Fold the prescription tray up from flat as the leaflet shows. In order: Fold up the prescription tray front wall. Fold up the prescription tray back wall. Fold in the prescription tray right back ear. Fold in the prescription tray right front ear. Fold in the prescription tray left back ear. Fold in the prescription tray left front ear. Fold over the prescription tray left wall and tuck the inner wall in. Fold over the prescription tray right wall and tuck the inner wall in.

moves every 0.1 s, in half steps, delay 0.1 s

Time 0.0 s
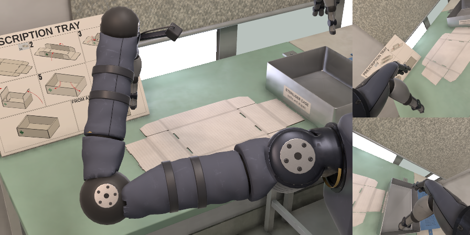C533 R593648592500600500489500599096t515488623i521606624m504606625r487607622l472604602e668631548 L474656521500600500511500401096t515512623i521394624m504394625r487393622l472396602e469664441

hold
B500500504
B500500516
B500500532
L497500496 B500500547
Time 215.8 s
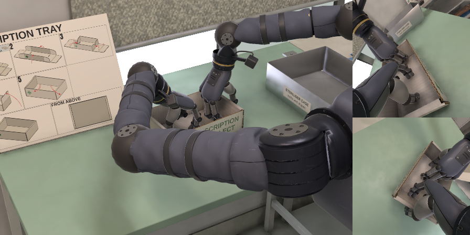C533 R533712586537589525425545451030t515527623i523570625m507573625r490540562l479540556e606640573 L502716568500600500417500445049t515485624i524420625m506421625r490460566l479461560e478666480

R508502509487500518500t501512498i500490498m500489497
R510502511480500526500t501513497i500490498m500490497r499500499l500500499 Li500500499
R510502511479500530500t501513497i499489498m500489497 Lt501501500m500498500
R510502511479500532500t501514496i498488497m499489497 Li500501500
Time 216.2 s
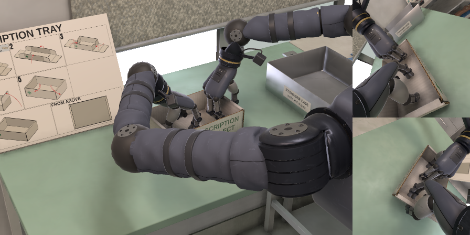C533 R533711586528594519421534448023t515531623i524567625m506569625r490541561l479540555e613642576 L502716568500600501417500445049t515485624i524420625m506421625r490460566l479461560e478665480

R510502511479500532500t501514496i498487497m499489497r500501499
R508502511479500532500t501515495i499486496m500488496 Lm500498501
R508502511479500532500t502515495i499485495e549538504
R508502511479500532500t502516495i498485495m500488496r500500499l500501499e543538501 Lt501501501
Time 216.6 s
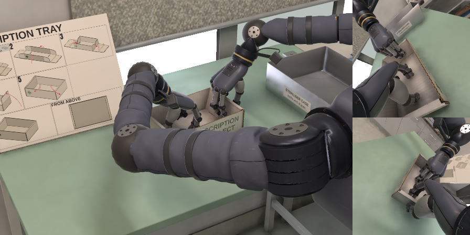C533 R534711587502600502417503445015t515535622i523565625m506565625r490542560l479540555e625650579 L502717568500600500417500445049t515485624i524421625m506421625r490460566l479461560e478665480

R508502509479500532500t502516494i498484494m499488495
R505502507477500532500t502517494i498484494m499487494
R503502508479500530500t502517493i498484494m499487494
R501502508487500518500t502518494r500500499
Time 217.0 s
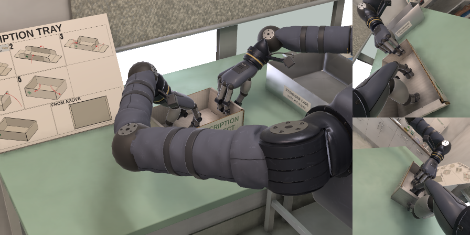C533 R535711587480597487419476446008t515538621i524561624m506562624r490542559l478541554e633659579 L502716568500600500417500445049t515485624i524421625m506421625r490460566l479461560e478665480

R499502504t503519493i497487496m500490496l501500499 Lm500497501
R499502504498502502500t503520492i497486495m500489495
Rt503521491i497484494m499487495r500501499
R496502503t503523490i497482492m499485493
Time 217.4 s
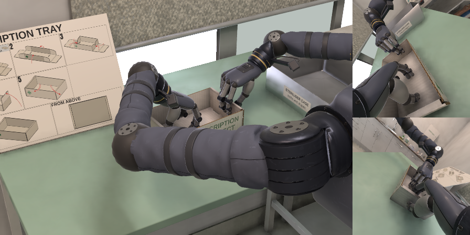C533 R535711588472594482422466448004t515540621i523559625m507560624r490542559l479541553e635663578 L502716568500600500417500445049t515485624i524421625m506422625r490460566l479461560e478665480

R496504503t503524489i497481492m499484493l500500499
R496510503498500500500t504525488m499484492r500500499 Li499500501
R496518503498500502500m498485492r500500498l500501499 Lm500496502
R494526503498500500500t503523489l500501499 Lt501501500m500496501
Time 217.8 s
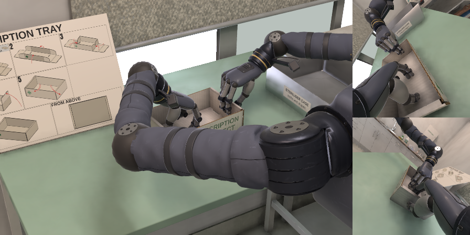C533 R535711588471594481422466448003t515540622i521558624m507559624r490542558l479541552e635663578 L502716568500600500417500445049t515485624i524421625m506422625r490460566l479461560e478665480

R494530503499500494500t503522491i499482493m498486493r500501499
R494534503502500488500t504524488i500485494m498487493
R492538503502500486500t504523489 Li501499500
R492540501502500486500 Lt503501501
